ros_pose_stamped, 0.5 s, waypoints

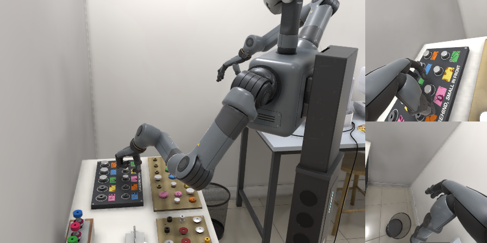R 444 -413 306, 0 0 -100, 100 0 0, 96, tips 17 -13 122, 29 106 123, 6 107 125, -18 107 121. L 569 217 51, 0 0 -100, -100 -8 0, 22, tips 17 -20 108, 26 -72 109, 6 -44 73, -13 -41 65. Base. Camera -336 1243 818, 50 -78 -37, -84 -54 2
right_pose: {position: {x: 0.4440, y: -0.4131, z: 0.3062}, orientation: {x: -0.707, y: -0.707, z: 0.000, w: 0.000}}
right_gripper: {position: 0.0960}
right_thumb: {thumb_x: 0.0168, thumb_y: -0.0127, thumb_z: 0.1219}
right_index: {index_x: 0.0291, index_y: 0.1060, index_z: 0.1235}
right_middle: {middle_x: 0.0056, middle_y: 0.1070, middle_z: 0.1246}
right_ring: {ring_x: -0.0180, ring_y: 0.1068, ring_z: 0.1211}
left_pose: {position: {x: 0.5694, y: 0.2166, z: 0.0512}, orientation: {x: -0.734, y: 0.679, z: -0.002, w: 0.002}}
left_gripper: {position: 0.0215}
left_thumb: {thumb_x: 0.0173, thumb_y: -0.0201, thumb_z: 0.1076}
left_index: {index_x: 0.0263, index_y: -0.0723, index_z: 0.1095}
left_middle: {middle_x: 0.0056, middle_y: -0.0440, middle_z: 0.0730}
left_ring: {ring_x: -0.0132, ring_y: -0.0408, ring_z: 0.0652}
base: {forward: 0.0000, left: 0.0000, turn_left: 0.000}

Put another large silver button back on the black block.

right_pose: {position: {x: 0.4436, y: -0.4134, z: 0.3062}, orientation: {x: -0.707, y: -0.707, z: -0.001, w: 0.000}}
left_pose: {position: {x: 0.4923, y: 0.1520, z: 0.0520}, orientation: {x: -0.734, y: 0.679, z: -0.003, w: -0.001}}
left_gripper: {position: 0.0221}
left_thumb: {thumb_x: 0.0174, thumb_y: -0.0198, thumb_z: 0.1076}
left_index: {index_x: 0.0266, index_y: -0.0724, index_z: 0.1094}
left_middle: {middle_x: 0.0056, middle_y: -0.0435, middle_z: 0.0748}
left_ring: {ring_x: -0.0134, ring_y: -0.0410, ring_z: 0.0658}
base: {forward: 0.0002, left: 0.0000, turn_left: 0.000}
